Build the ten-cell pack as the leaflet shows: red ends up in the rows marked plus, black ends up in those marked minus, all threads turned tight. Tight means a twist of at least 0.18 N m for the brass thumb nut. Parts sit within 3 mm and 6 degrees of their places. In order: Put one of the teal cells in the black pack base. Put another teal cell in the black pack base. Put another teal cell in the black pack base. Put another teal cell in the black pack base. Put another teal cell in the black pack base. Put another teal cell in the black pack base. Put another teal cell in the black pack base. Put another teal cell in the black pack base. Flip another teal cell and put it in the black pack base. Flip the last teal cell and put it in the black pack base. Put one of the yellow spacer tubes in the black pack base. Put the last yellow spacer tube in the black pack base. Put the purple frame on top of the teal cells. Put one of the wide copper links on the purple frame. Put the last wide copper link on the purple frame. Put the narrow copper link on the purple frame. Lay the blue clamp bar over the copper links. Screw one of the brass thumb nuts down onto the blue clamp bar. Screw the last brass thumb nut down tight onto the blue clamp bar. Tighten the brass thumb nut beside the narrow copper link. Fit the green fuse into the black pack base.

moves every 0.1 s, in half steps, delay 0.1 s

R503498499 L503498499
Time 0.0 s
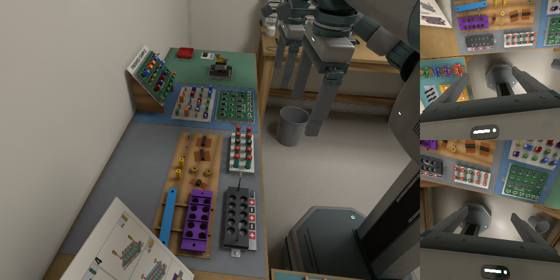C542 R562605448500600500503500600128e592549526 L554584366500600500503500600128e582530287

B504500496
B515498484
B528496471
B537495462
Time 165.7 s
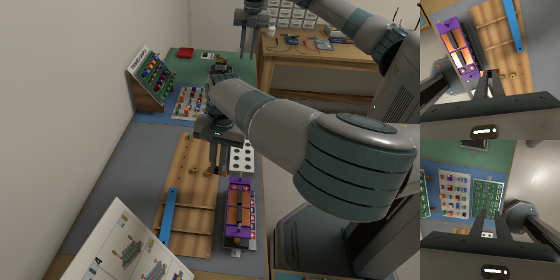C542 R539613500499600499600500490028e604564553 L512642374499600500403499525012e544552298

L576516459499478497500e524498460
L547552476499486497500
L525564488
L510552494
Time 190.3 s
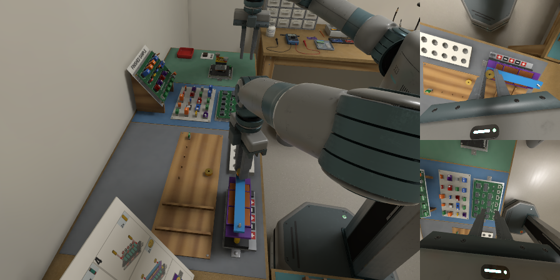C542 R539613500499600499600501490028e604564553 L527644374500600500513500401024e546545297

L501500498500640500500
L501500498500640500500
L501500498500638500500e495524493
L501500498500638500500
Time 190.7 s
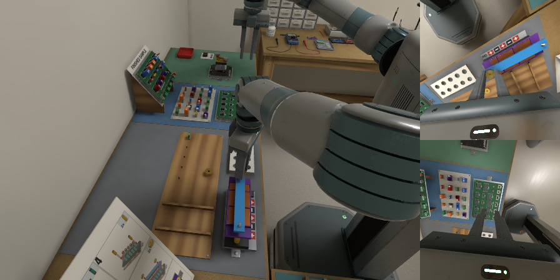C542 R539613500499600499600501490028e604564553 L527644374500600500439500421024e546549296

L501500498500638500500
L501500498500640500500e495524493
L501500498500640500500
L501500498500640500500e496516495
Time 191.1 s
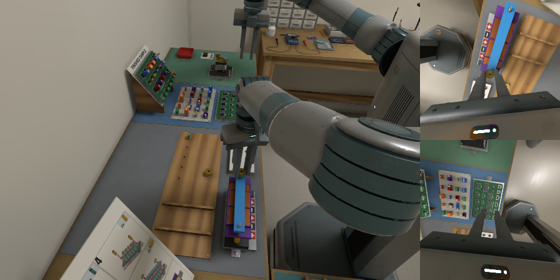C542 R539613500499600499600500490028e604564553 L527644374500600500403500476024e545552295

L501500498500638500500
L501500498500638500500
L499500497500640500500e496518498
L499500497500640500500
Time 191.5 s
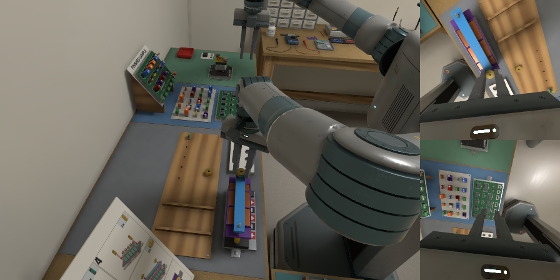C542 R539613500499600499600501490028e604564553 L527644374500600500414500551024e545554294

L499500497500640500500
L499500497500638500500e496516500
L499500497500638500500
L499500497500638500500
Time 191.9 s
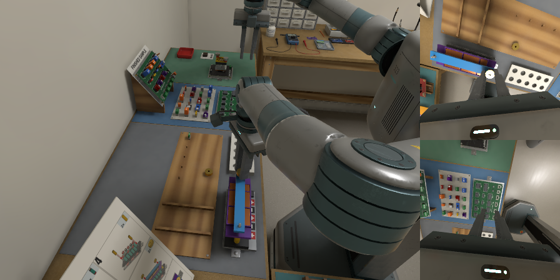C542 R539613500499600499600501490028e604564553 L527644374500600500475500597024e545557293

L499500497500640500500e496516498
L499500497500640500500
L501500498500640500500e496512503
L501500498500632500500
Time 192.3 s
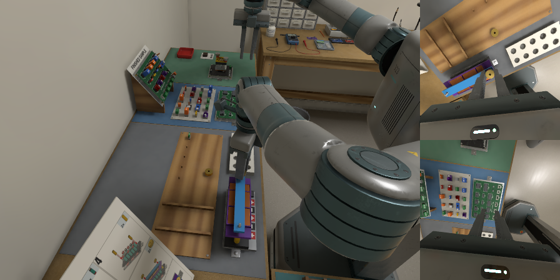C542 R539613500499600499600501490028e604564553 L527644374500600500558500581024e544560292

L501500498500596500500
L501500498500554500500
hold
hold
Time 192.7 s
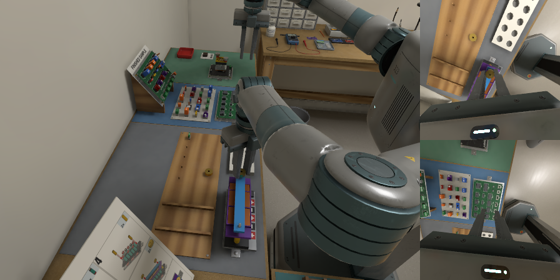C542 R539613500499600499600500490028e604564553 L527644374500600500590500544024e544561292

hold
hold
L501500498500456500510e499492506
L501500498500412500509
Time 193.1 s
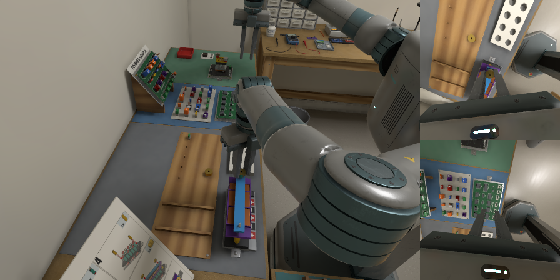C542 R539613500499600499600501490028e604564553 L527644374500600500591500542027e544561292

L501500498500378500500
L503498499500364500500e500490504
L503498499500362500500
L502498501500360500500e500484509
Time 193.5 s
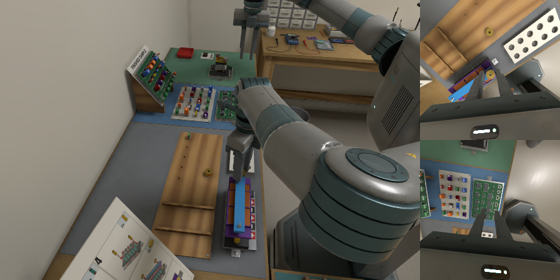C542 R539613500499600499600500490028e604564553 L527644374500600500538500592033e544559292

L502498501500360500500
L501498498500360500500
L503498499500360500500e501484507
L501498498500360500500
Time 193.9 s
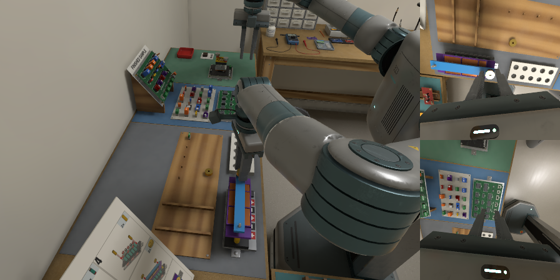C542 R539613500499600499600500490028e604564553 L527644374500600500471500596033e545557293

L503498499500360500500
L503500499500360500500e501486507
L503498499500360500500
L501498498500360500500
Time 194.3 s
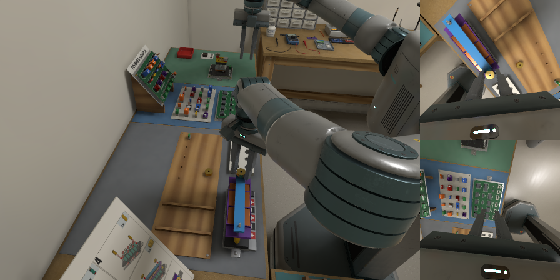C542 R539613500499600499600500490028e604564553 L527644374500600500408500539033e545554294

L501498498500358500500e502484505
L501498498499358502500
L503498499499360502500
L503498499500360500500e501480510
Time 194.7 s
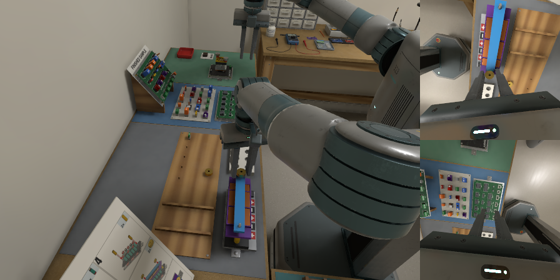C542 R539613500499600499600500490028e604564553 L527644374500600500408500462033e545551295

L503500499500360500500
L501500498500360500500
L501498498500360500500e503480511
L501498498500360500500
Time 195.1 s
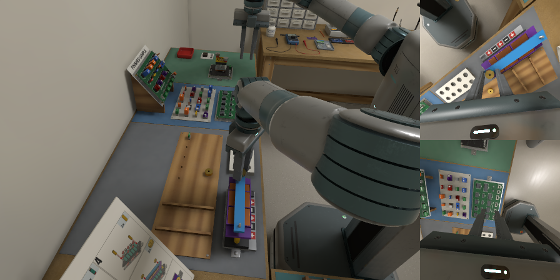C542 R539613500499600499600500490028e604564553 L527644374500600500453500412033e546549296

L503498499499360502500
L503498499499360502500e501476514
L503498499500360500500
L503498499500360500500
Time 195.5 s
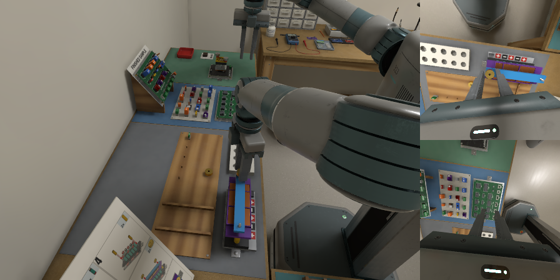C542 R539613500499600499600500490028e604564553 L527644374500600500529500404033e547545297

L501498498500360500500e505474516
L501498498500366500500
L501498498500402500500
hold
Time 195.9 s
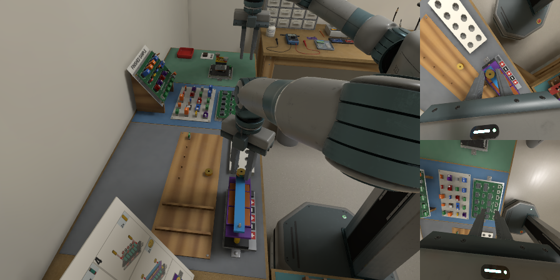C542 R539613500499600499600500490028e604564553 L527644374500600500590500456033e548540300

hold
hold
hold
hold
L503498499500544500481
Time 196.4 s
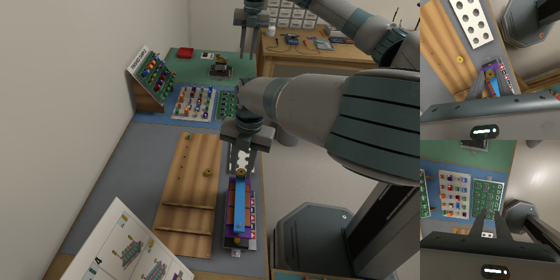C542 R539613500499600499600500490028e604564553 L527644374500600500594500465033e548540300

L503498499500586500500
L503498499502622501500e493524492
L501498498502636501500
L503498499502640501500
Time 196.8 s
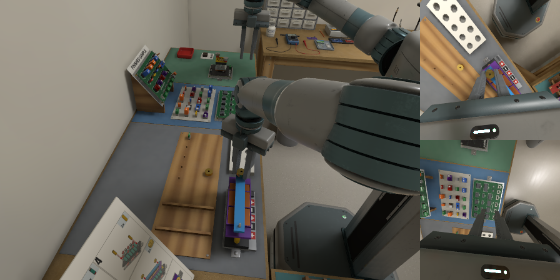C542 R539613500499600499600500490028e604564553 L527644374500600500569500427024e547543298

L503498499502640501500
L503498499502640501500e494526490
L503498499502640501500
L503498499502642501500
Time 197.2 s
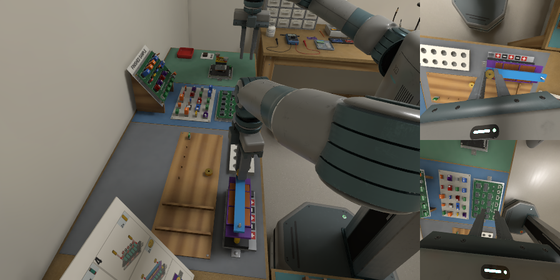C542 R539613500499600499600500490028e604564553 L527644374500600500507500400024e546546297

L503498499500642500500e494522494
L502498496500640500500
L502498496500640500500
L502498496500640500500e496522491
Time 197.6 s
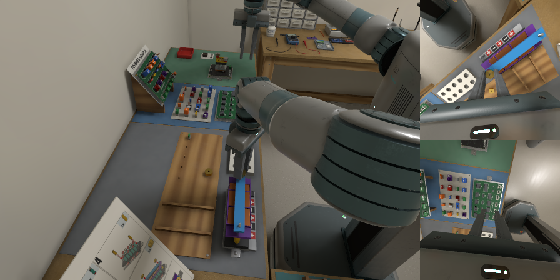C542 R539613500499600499600500490028e604564553 L527644374500600500434500425024e546549296

L502498496500642500500
L502498496500642500500e496518495
L502498496500640500500
L500498496500640500500e496516498
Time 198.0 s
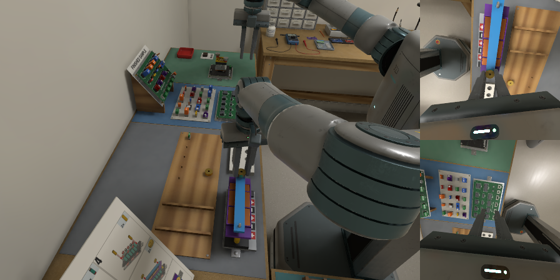C542 R539613500499600499600500490028e604564553 L527644374500600500400500494024e545553294

L500498496500640500500
L500498496500640500500
L500498496500640500500e496516500
L499498497500640500500
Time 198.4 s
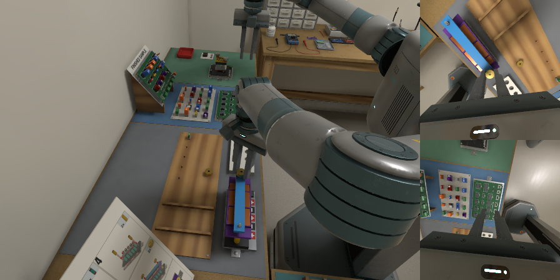C542 R539613500499600499600500490028e604564553 L527644374500600500425500566024e545556293

L499498497500642500500
L499498497499642502500e496514500
L499498497499642502500
L499498497500640500500
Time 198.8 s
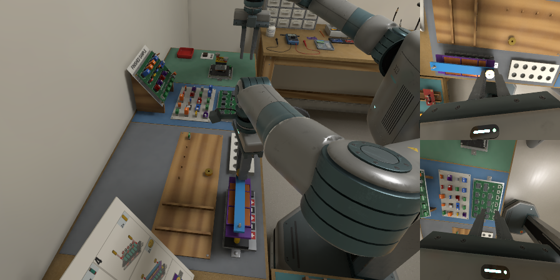C542 R539613500499600499600501490028e604564553 L527644374501600500494500600024e544558293

L499498497500640500500e497510501
L499498497502640501500
L498498499502634501500
L498498499502598501500
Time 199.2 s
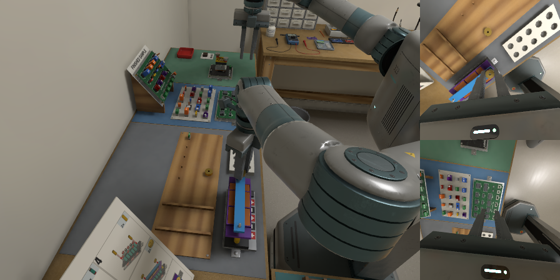C542 R539613500499600499600500490028e604564553 L527644374500600499566500575024e544560293

hold
hold
hold
hold
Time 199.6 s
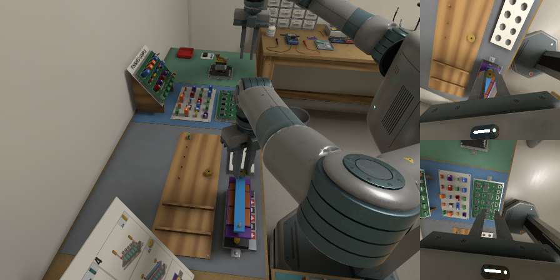C542 R539613500499600499600501490028e604564553 L527644374500600500591500541024e544562292

hold
L500498500500456500510e499492506
L500498500500412500509
L501498498500376500500
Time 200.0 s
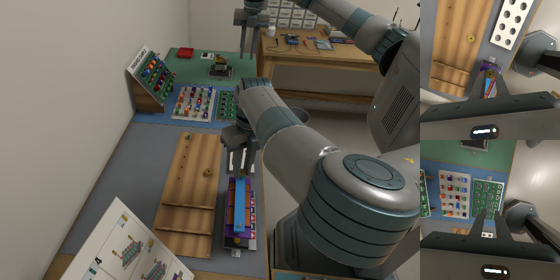C542 R539613500499600499600500490028e604564553 L527644374500600500587500549034e544561292

L503498499500364500500e500488504
L503498499500362500500
L503498499500360500500e500482509
L503498499500360500500
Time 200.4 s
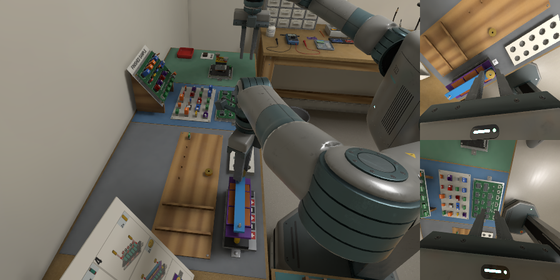C542 R539613500499600499600501490028e604564553 L527644374500600500540500592033e544559292

L501498498500360500500
L503498499500360500500e501486507
L503498499500360500500
L503498499500360500500
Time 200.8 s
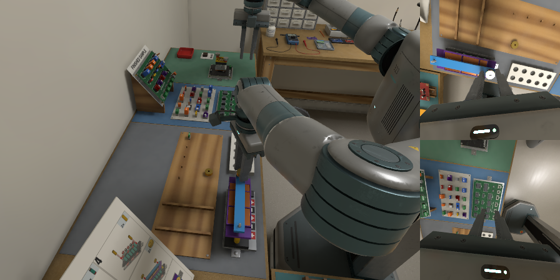C542 R539613500499600499600500490028e604564553 L527644374500600500454500589033e545556293

L503498499500360500500e501486507
L501498498500360500500
L500498500500360500500e501480510
L501498498500360500500
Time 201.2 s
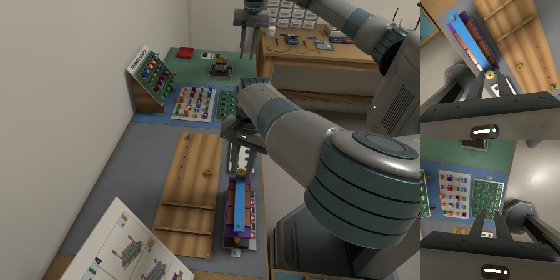C542 R539613500499600499600500490028e604564553 L527644374501600500408501540033e545554294

L503498499500360500500
L503498499500360500500e501482510
L503498499500360500500
L501498498500358500500
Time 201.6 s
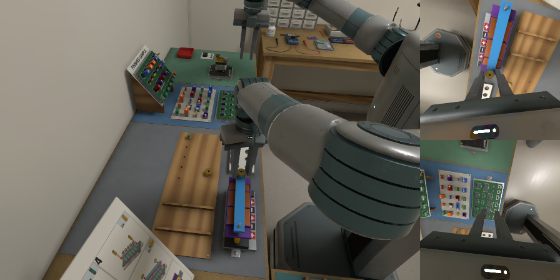C542 R539613500499600499600500490028e604564553 L527644374501600500411501455033e546551295

L503498499500358500500e501482510
L501498498499360502500
L501498498499360502500
L503498499500360500500e501478514
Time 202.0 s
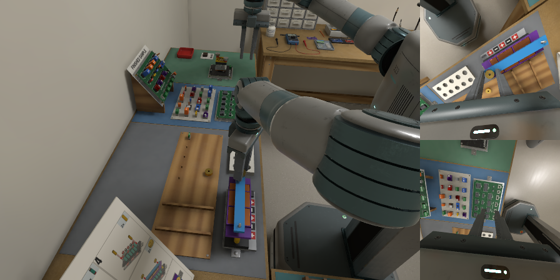C542 R539613500499600499600500490028e604564553 L527644374500600500460500408033e546548296

L501498498500360500500
L501498498500360500500
L503500499500360500500e502476517
L503498499500360500500
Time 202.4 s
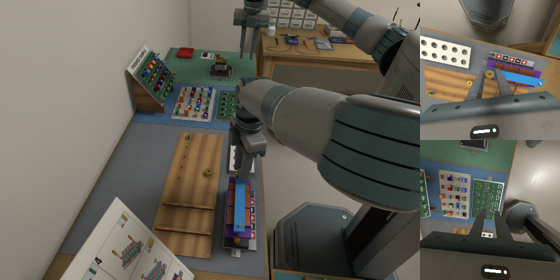C542 R539613500499600499600500490028e604564553 L527644374500600500545500411033e547544298

L503498499500366500500
L501498498500402500500
hold
hold
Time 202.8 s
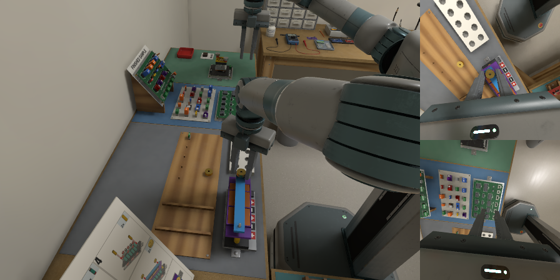C542 R539613500499600499600500490028e604564553 L527644374500600500589500455033e548541299

hold
hold
hold
L503498499500544500481
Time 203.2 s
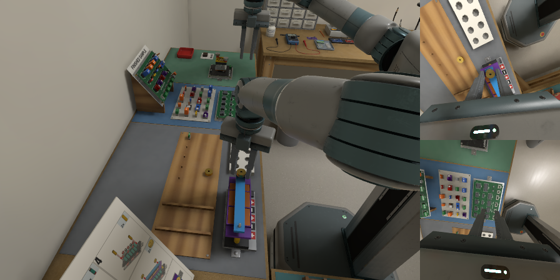C542 R539613500499600499600500490028e604564553 L527644374500600500593500463033e548540299

L503498499500588500500e495516497
L503500499500622500500
L503500499500636500500
L503500499500638500500e494524490
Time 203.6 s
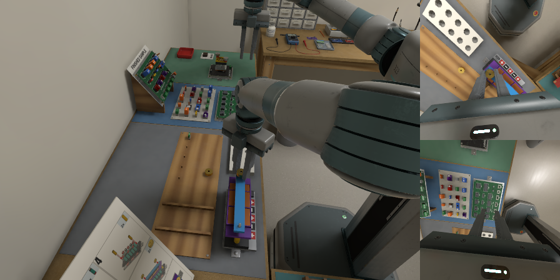C542 R539613500499600499600500490028e604564553 L527644374500600500567500426024e547542299

L503500499500640500500
L503500499500640500500
L503500499500642500500e494526490
L503500499500642500500
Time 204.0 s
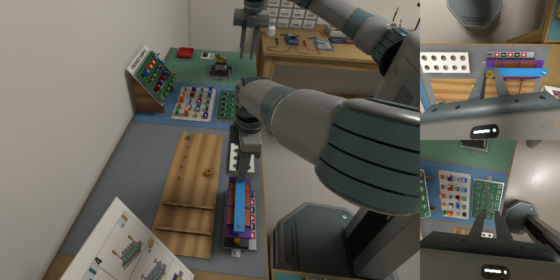C542 R539613500499600499600500490028e604564553 L527644374500600500486500401024e546547297

L504500497500642500500
L504500497500640500500e495522493
L504500497500640500500
L504500497500640500500
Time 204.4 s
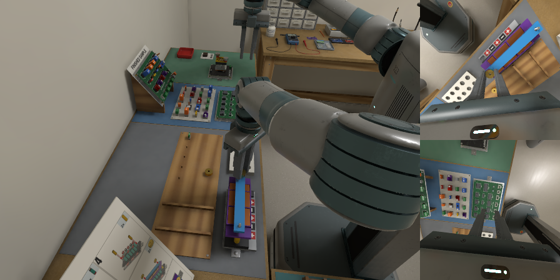C542 R539613500499600499600500490028e604564553 L527644374500600500426500433024e546550295

L504500497500640500500e496520495
L502500496500642500500
L502500496500642500500
L502500496500642500500e496518495
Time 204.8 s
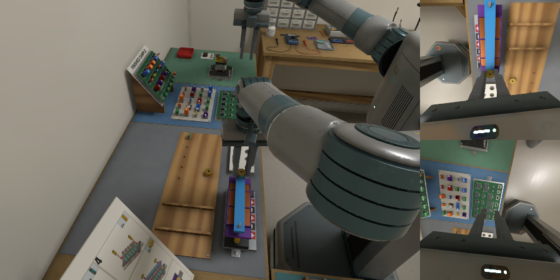C542 R539613500499600499600500490028e604564553 L527644374500600500401500515024e545554294

L502500496500640500500
L502500496500640500500
L502500496500640500500e496516498
L502500496500640500500
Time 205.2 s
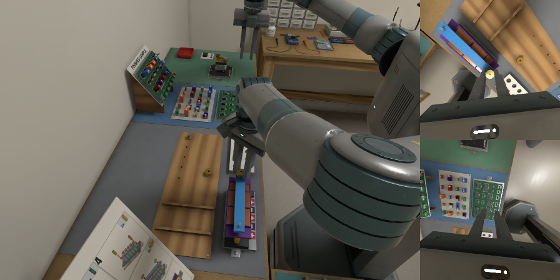C542 R539613500499600499600501490028e604564553 L527644374500600500441500581024e545557293

L502500496500640500500
L502500496500640500500e496516498
L502500496500642500500
L501500498500642500500
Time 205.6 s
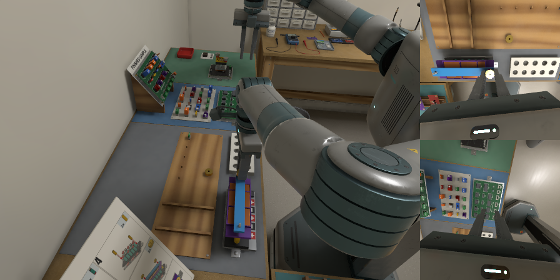C542 R539613500499600499600500490028e604564553 L527644374500600500515500599024e544559293

L501500498500642500500e496516498
L501500498500640500500
L501500498500634500500e496510503
L501500498500596500500
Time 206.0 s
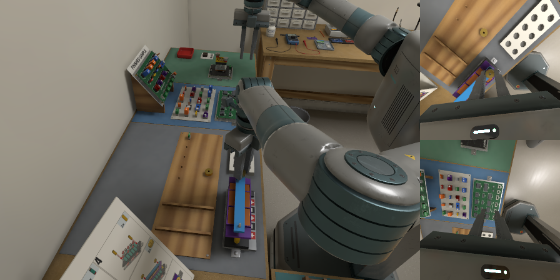C542 R539613500499600499600500490028e604564553 L527644374500600500574500567024e544561292

L503500499500554500500
L503500499500522500500
hold
hold
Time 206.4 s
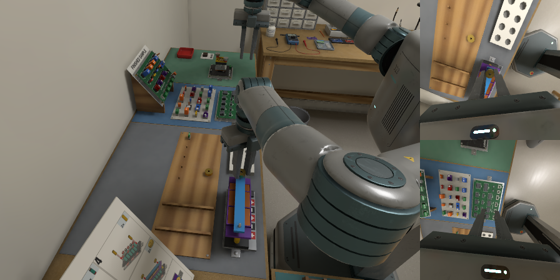C542 R539613500499600499600500490028e604564553 L527644374500600500592500539024e544561292

hold
hold
L503500499500500500510
L503500499500498500509
hold
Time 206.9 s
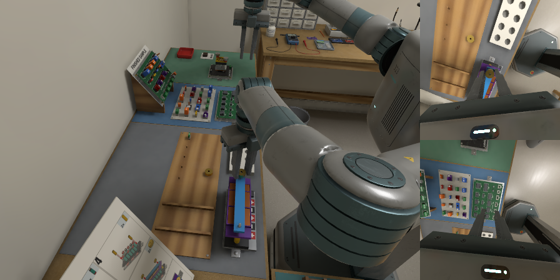C542 R539613500499600499600500490028e604564553 L527645374500600500592500538033e544561292

hold
L503498499500500500500
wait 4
L501480498500500500504
L500462500500496500500
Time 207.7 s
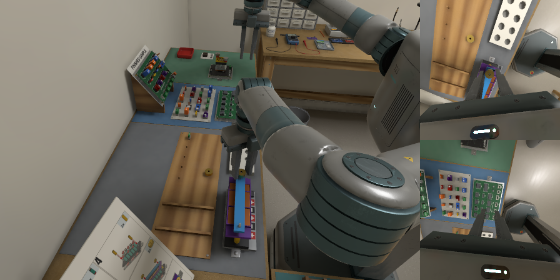C542 R539613500499600499600500490028e604564553 L527645374500600500592500539033e544561292

L495444504500482500500
L491444509500462500500
L483464516500438500500e497470523
L477490522500420500500
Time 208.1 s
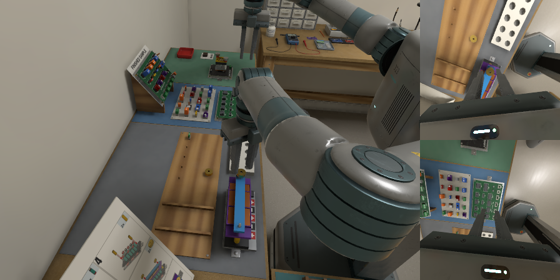C542 R539613500499600499600500490028e604564553 L527638374500600500589500546037e545558292

L473514524500408500500
L472524523499404502500
L473528524499402502500
L473528524499402502500e482502538
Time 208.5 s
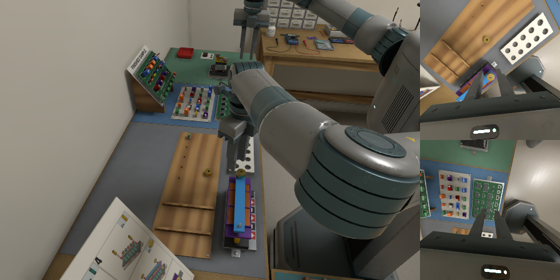C542 R539613500499600499600500490028e604564553 L522639379501600499552500585037e542556298

L472528526502402501500e483504536
L472528526502402501500e484506534
L471528525502402501500e484508534
L473530524500402500500e484506539
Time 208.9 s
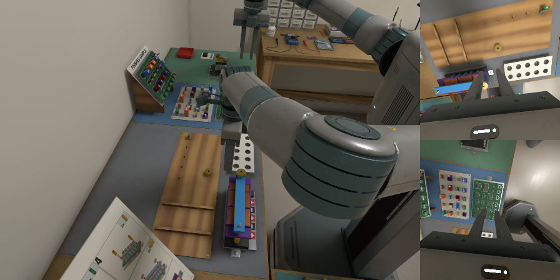C542 R539613500499600499600501490028e604564553 L517643382500600500507500600037e540556303

L472530523500402500500
L473530524499402502500
L472528526501402503500
L472528526501402503500
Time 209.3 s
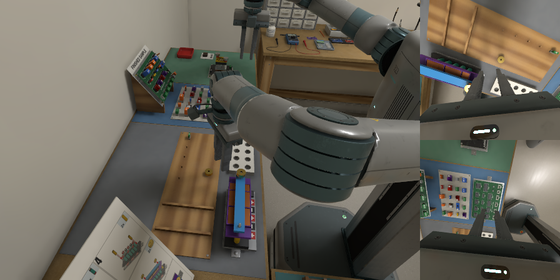C542 R539613500499600499600500490028e604564553 L513648387501600500453501588037e538557309

L472528523502402501500
L472530523500404500500e486512538
L472534522500408500500e486510543
L477540522499416502500
